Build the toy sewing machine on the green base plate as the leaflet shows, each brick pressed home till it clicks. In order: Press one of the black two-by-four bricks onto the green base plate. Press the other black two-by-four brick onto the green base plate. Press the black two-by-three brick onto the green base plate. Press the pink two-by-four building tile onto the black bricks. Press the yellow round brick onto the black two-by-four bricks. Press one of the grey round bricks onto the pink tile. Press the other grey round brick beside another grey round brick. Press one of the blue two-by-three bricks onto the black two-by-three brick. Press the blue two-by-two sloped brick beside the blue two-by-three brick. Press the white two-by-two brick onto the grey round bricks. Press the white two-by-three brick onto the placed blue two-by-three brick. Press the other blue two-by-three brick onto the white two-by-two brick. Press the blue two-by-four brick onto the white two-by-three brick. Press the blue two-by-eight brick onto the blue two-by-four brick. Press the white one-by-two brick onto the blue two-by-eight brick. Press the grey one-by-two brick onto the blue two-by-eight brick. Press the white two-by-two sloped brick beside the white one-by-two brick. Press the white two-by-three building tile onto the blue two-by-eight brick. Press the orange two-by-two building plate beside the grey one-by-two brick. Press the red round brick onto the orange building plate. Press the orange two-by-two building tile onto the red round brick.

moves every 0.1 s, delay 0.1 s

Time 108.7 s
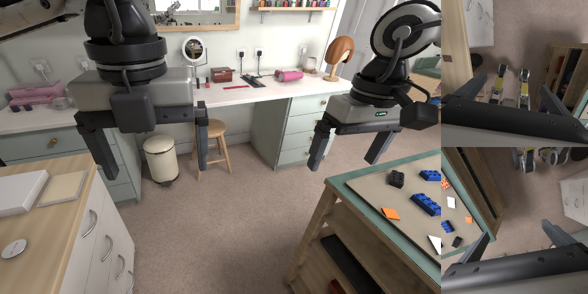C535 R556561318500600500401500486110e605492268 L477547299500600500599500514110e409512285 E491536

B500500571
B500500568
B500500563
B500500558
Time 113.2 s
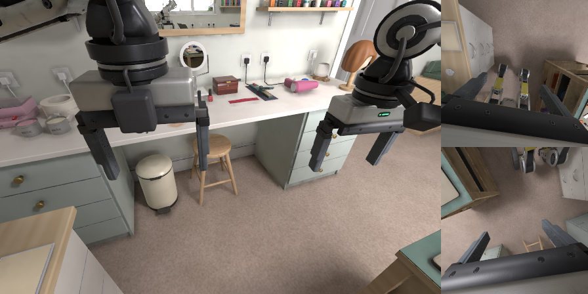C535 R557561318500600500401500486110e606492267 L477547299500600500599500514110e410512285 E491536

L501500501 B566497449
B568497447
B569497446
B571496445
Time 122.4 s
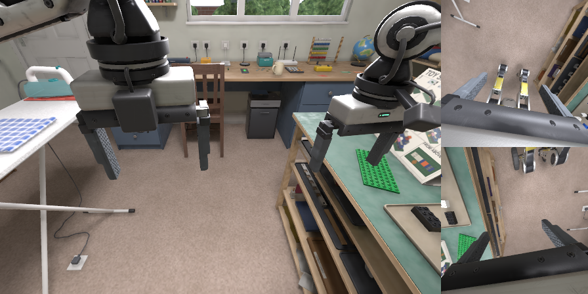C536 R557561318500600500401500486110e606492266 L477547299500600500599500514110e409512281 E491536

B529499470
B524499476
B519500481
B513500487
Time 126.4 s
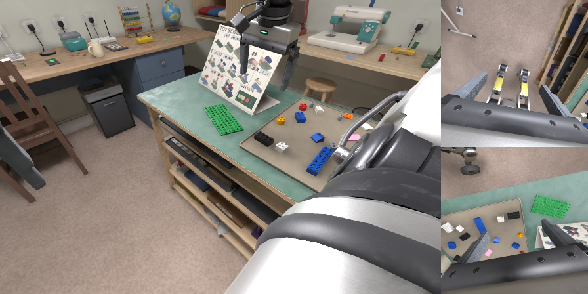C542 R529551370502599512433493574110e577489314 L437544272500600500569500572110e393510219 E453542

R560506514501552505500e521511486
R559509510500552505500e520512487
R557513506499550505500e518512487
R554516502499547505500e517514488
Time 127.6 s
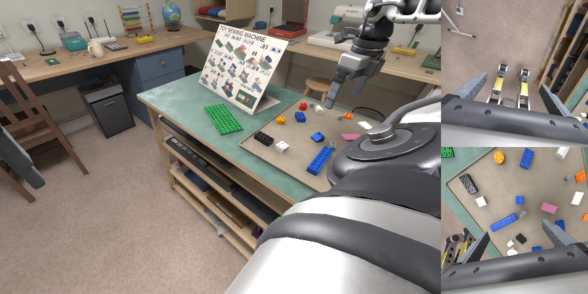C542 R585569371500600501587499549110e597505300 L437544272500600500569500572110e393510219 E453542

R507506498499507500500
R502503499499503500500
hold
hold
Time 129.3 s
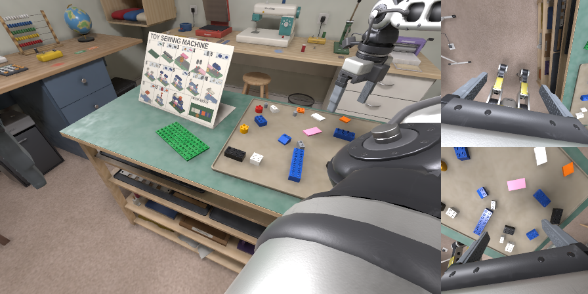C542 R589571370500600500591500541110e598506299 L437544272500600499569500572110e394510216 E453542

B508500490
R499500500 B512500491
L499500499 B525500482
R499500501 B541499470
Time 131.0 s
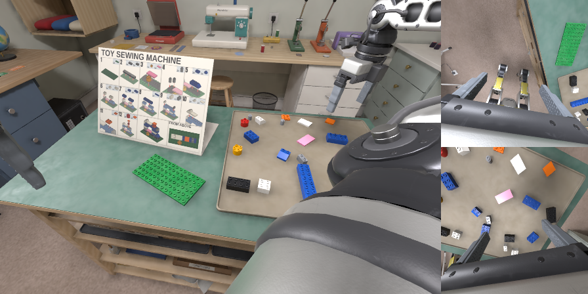C542 R588571370500600500591500541110e598506299 L437544272500600500569500572110e393510219 E453542

hold
R500504500e500504500 L500504500e500504500
R500512500e500512500 L500512500e500512500
R500519500e500519500 L500520500e500519500
R500523500e500522500 L500523500e500522500
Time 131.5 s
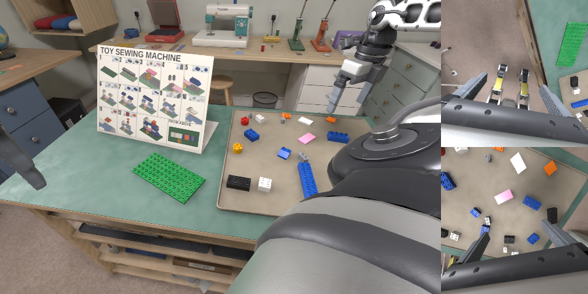C542 R588571370500600500591500541110e598505300 L437544272500600500569500572110e393509219 E453542

R500523500e500522500 L500522500e500522500
R500519500e500521500 L500518500e500520500
R500511500e500513500 L500511500e500512500
R500503500
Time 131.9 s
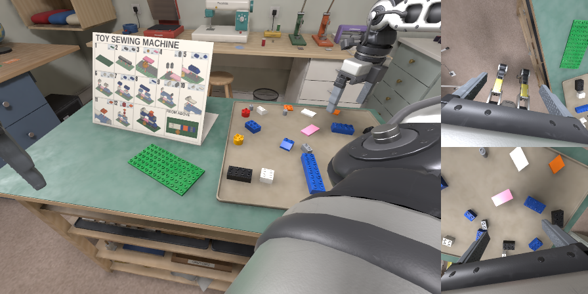C542 R588571370500600500591500541110e598506300 L437544272500600500569500573110e393509219 E453542

hold
hold
hold
R502500500 L499501499500499500500
R513500501 L493503492500496500500e496497487
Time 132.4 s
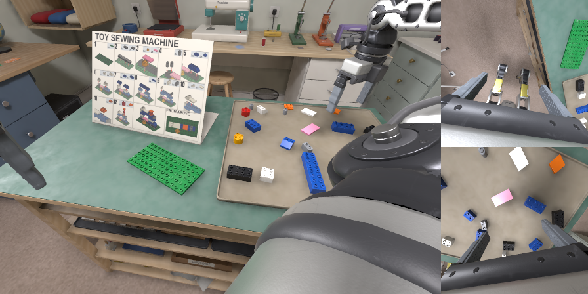C542 R588571370500600500591500541110e598506300 L437544272500600500569500572110e393510219 E453542

R527500501500500500460 L486506482500492500500e493492473
R541502502500500500460 L478509472500490500500e490490457
R549505503500500500460 L473512465500490500500e488498450
R551514503 L469513461500491500500e488509448
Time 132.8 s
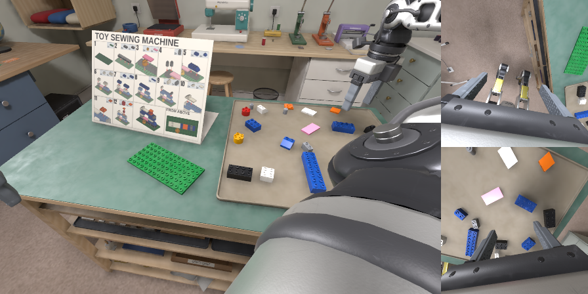C542 R599571371500600500591500541070e598508299 L431546265500600500561500579110e390507208 E453542

R550522502 L468514460500491500500e490516447
R546529502 L468514459500490500500e495518447
R540532503 L469514459499490500500e500517447
R527531502 L469514459499490500500
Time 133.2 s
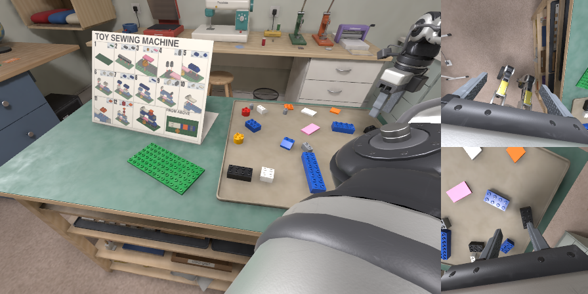C542 R619580372499600500591501541052e598514304 L418552248500600501550499587110e386513185 E453542

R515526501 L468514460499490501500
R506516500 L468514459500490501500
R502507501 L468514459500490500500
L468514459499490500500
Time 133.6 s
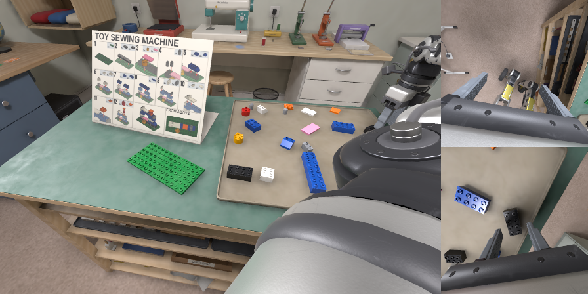C542 R627590372500600500591500541052e597521308 L404558231500600500536500593110e389521162 E453542

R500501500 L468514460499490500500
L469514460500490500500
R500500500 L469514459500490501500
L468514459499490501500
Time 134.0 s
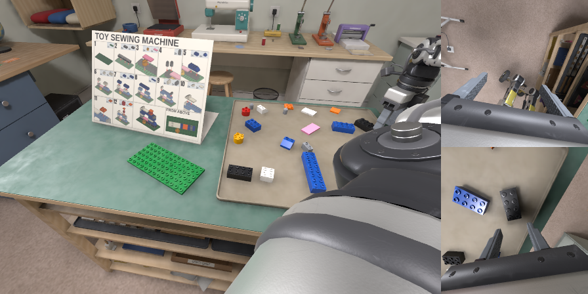C542 R627591372500600500591500541052e597521308 L390564214501600500522499598110e398528144 E453542

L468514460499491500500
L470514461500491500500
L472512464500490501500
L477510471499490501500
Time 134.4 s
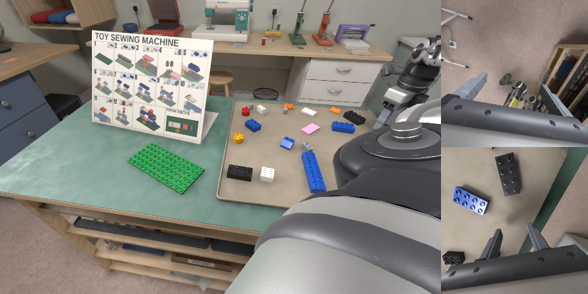C542 R627591372500600500591500541052e597521308 L377570197501600500508500600110e408531133 E453542

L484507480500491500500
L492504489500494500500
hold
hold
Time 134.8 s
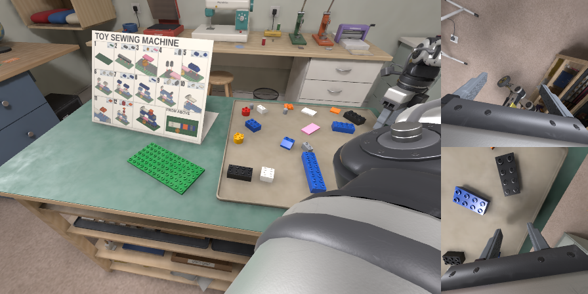C542 R627591372500600500591500541052e597521309 L370574187501600500496500600110e412532130 E453542

hold
hold
R502493497
R504488492
R508490484500501500500
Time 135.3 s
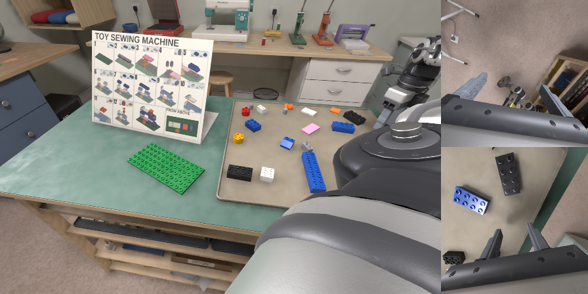C542 R628590372500600500591500541052e597520308 L370574187500600500495500600110e412532130 E453542

R511495479
R510500481500501500500
R507504487
R503504494500501501500
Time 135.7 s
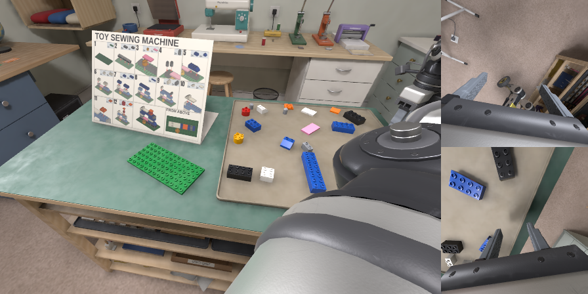C542 R631587364500600500592500540052e600517301 L370574187500600500495500600110e412532130 E453542

hold
R500500499500500500500
R500500500
B499500501
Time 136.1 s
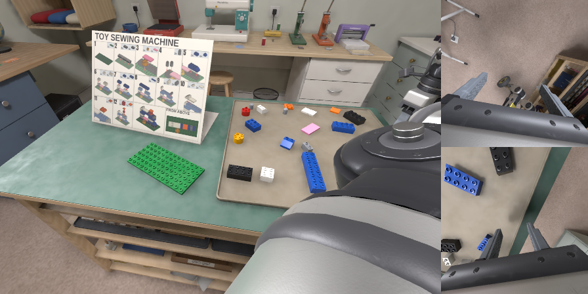C542 R632588363500600500592500539052e601517300 L370574187500600500495500600110e412532130 E453542

B499500507
B500500519
B500500533
R498500501 L500500499 B500500546
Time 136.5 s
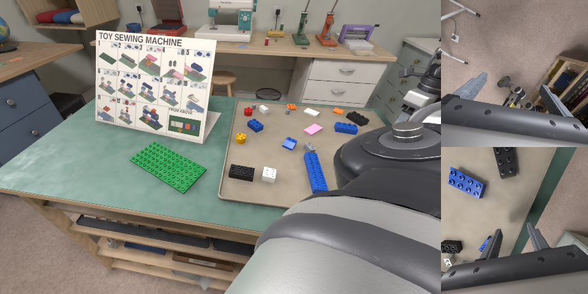C542 R632588363500600500592500539052e601517300 L370574187500600500495500600110e412532130 E453542

B500500557
R499500501 B500500566
B500500572
L500500499 B500500575
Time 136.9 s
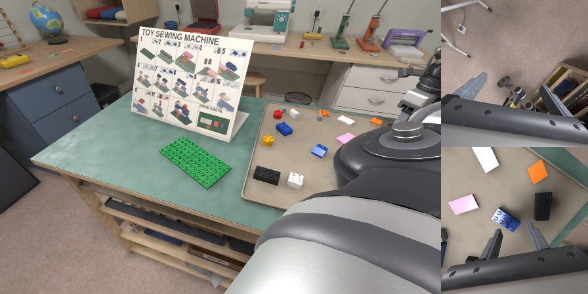C542 R632588363500600500592500539052e601517300 L370574187500600500495500600110e412532130 E453542

B500500575
R500500500 B500500573
B500500569
B500500562
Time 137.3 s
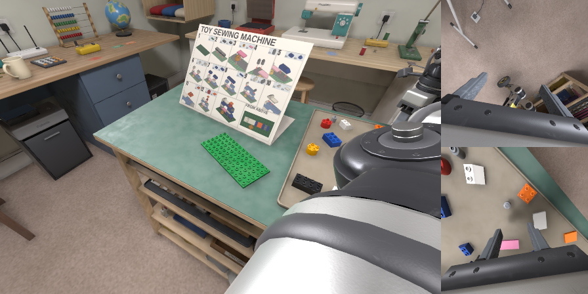C542 R632588363500600500592500539052e601517300 L370574187500600500495500600110e412532130 E453542

B500500552
L500500501 B500500540
R501500499 B500500528
L500500501 B500500514
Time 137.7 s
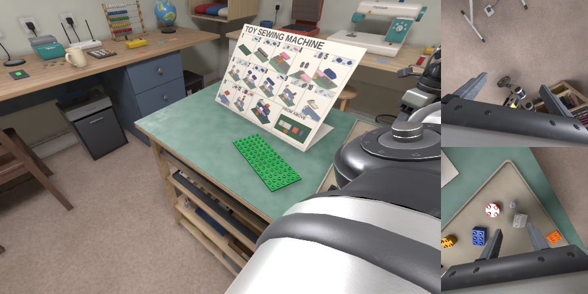C542 R632588363500600500592500539052e601517300 L370574187500600500495500600110e412532130 E453542

R502500499 L500500501 B494500503
B481500499
B464500499
B452500500
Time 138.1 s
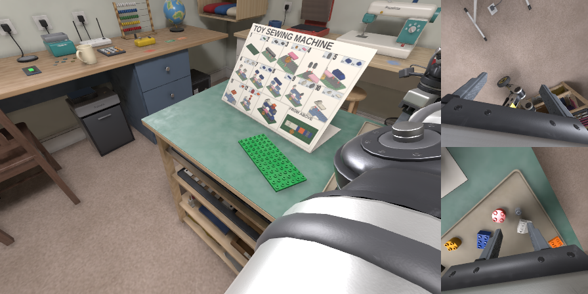C542 R633588362500600500592500539052e601517299 L370574187500600500496500600110e412532130 E453542

B448500499
B451500500
B461500500
R499500500 B477500500
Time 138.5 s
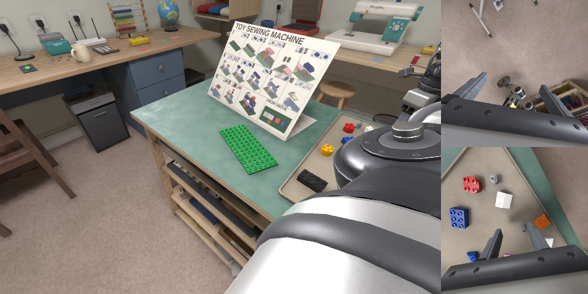C542 R632588363500600500592500539052e601517300 L370574187500600500495500600110e412532130 E453542

B493500497
L498501502 B501500488
B503500473
R502500499 B501500458
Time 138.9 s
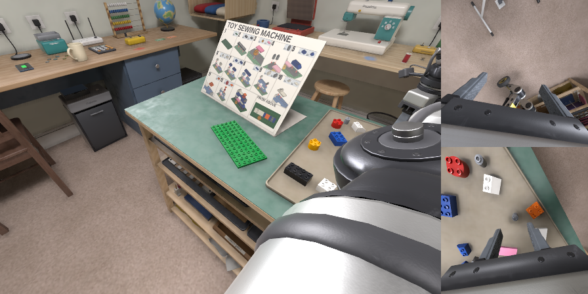C542 R632588363500600500592500539052e601517300 L370574187500600500495500600110e412532130 E453542

L500500501 B500500446
R501500499 B499500436
R501500499 L500500501 B499500430
B500500427
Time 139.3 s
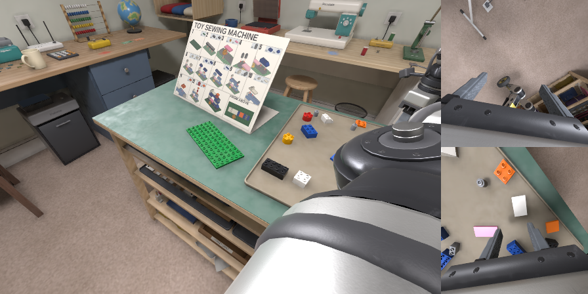C542 R633588362500600500592500539052e601517300 L370574188500600500495500600110e412532131 E453542

B500500427
B500500430
B500500438
B500500448
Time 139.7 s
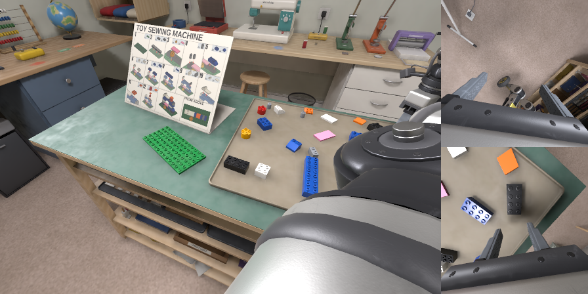C542 R633588362500600500592500539052e601517300 L370574188500600500495500600110e412532131 E453542

B500500460
R499500501 B500500474
L500500499
R498500501 L500500498
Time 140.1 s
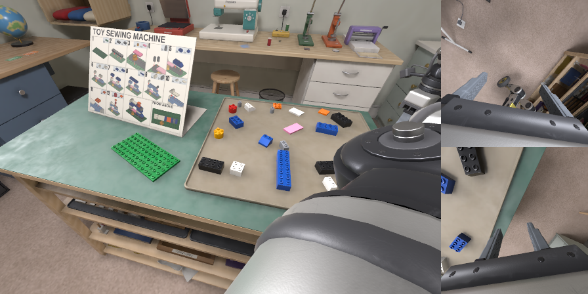C542 R633588362500600500592500539052e601517300 L370574188500600500495500600110e411532131 E453542

hold
hold
hold
R492498509
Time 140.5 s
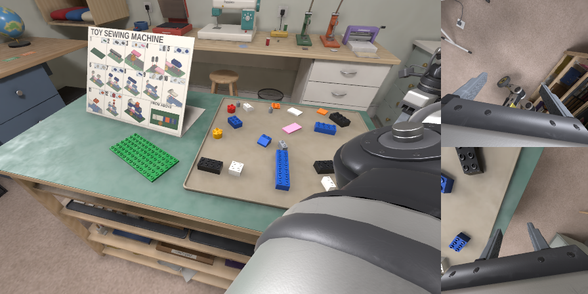C542 R632588363500600500592500539052e601517300 L370574187500600500495500600110e412532130 E453542

R483495519500501500500
R474494529500502500500
R469493534500503500500
R466494538500503500500
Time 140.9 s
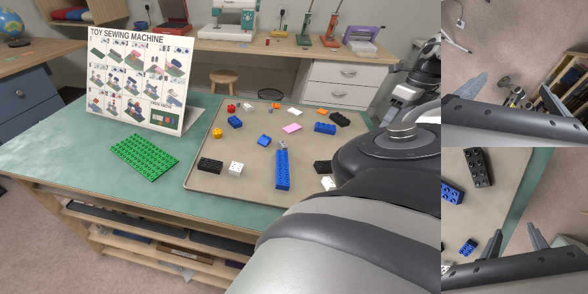C542 R626586370500600500593500538052e598517305 L370574187500600500495500600110e412532130 E453542

R466496539
R466501538500502500500
R469506534500503500500
R478513524
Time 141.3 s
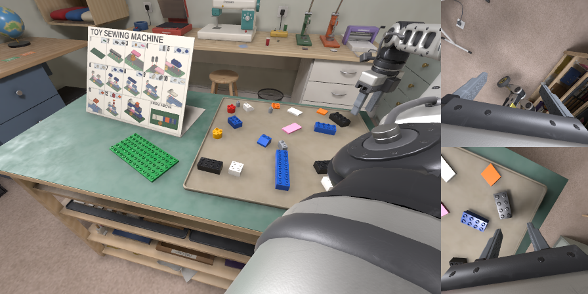C542 R612585386500600500594500535052e591522318 L370574187500600500495500600110e412532130 E453542

R488516513500501500500
R496512506
R499506502
hold
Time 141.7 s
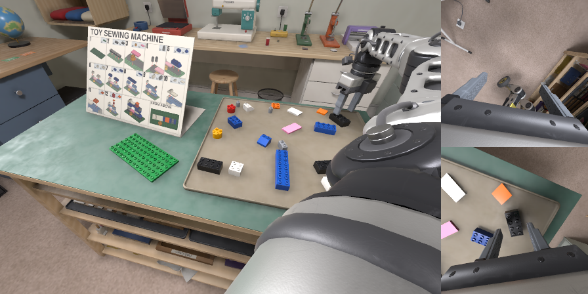C542 R605590393500600499595501532052e585529324 L370574187500600500495500600110e412532130 E453542

hold
hold
R500507500500501500500
R501514500
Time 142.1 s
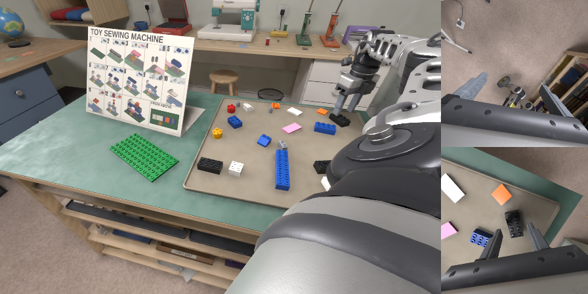C542 R605591393500600500595500532052e585529324 L370574187500600500495500600110e412532130 E453542

R501519500
R500518500
R500511500
R500505500
